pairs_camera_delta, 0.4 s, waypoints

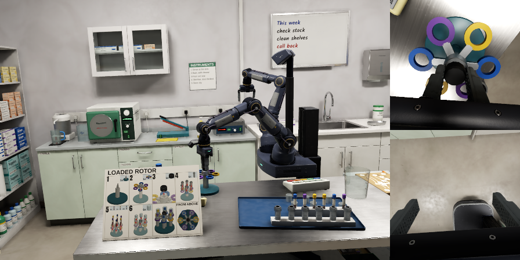R 422 -253 2613, 3 89 45, 100 -6 6, 110. L 57 210 1791, 4 98 19, -43 -15 89, 30. Base. Camera 690, -4 -98 -19

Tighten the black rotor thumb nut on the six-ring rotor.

R: position x=+0 y=+0 z=+0 rotation rx=+0.1 ry=+0.0 rz=+0.0 | L: position x=+0 y=+0 z=+0 rotation rx=+2.2 ry=+48.0 rz=+9.2 grip=-9 | base forward=+0 left=+0 turn_left=+0.0
